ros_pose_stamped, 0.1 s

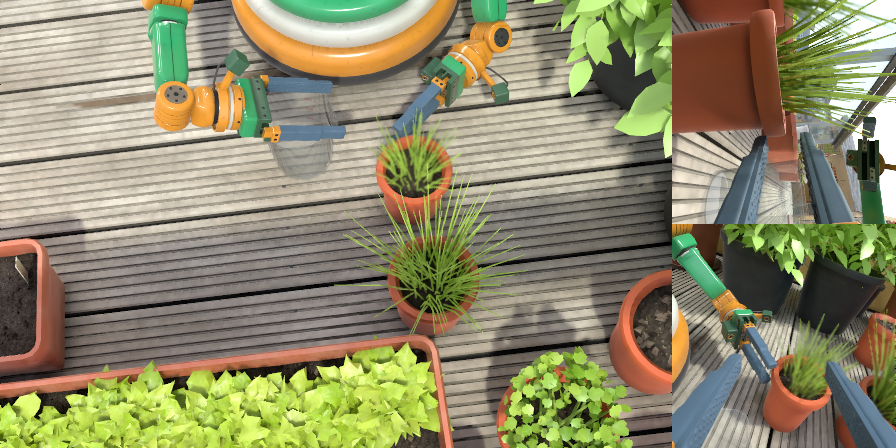R 373 -54 247, -4 94 -34, 97 12 22, 80. L 361 54 126, 67 -75 -1, 1 0 100, 30. Camera 1012 -49 1400, -37 -1 -93, 11 99 -6
right_pose: {position: {x: 0.3729, y: -0.0542, z: 0.2466}, orientation: {x: -0.495, y: -0.654, z: -0.441, w: 0.365}}
right_gripper: {position: 0.0800}
left_pose: {position: {x: 0.3606, y: 0.0536, z: 0.1257}, orientation: {x: 0.662, y: 0.256, z: 0.247, w: 0.660}}
left_gripper: {position: 0.0301}

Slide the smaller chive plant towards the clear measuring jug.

right_pose: {position: {x: 0.3729, y: -0.0542, z: 0.2467}, orientation: {x: -0.495, y: -0.654, z: -0.441, w: 0.365}}
left_pose: {position: {x: 0.3585, y: 0.0558, z: 0.1273}, orientation: {x: 0.660, y: 0.255, z: 0.248, w: 0.662}}
left_gripper: {position: 0.0294}
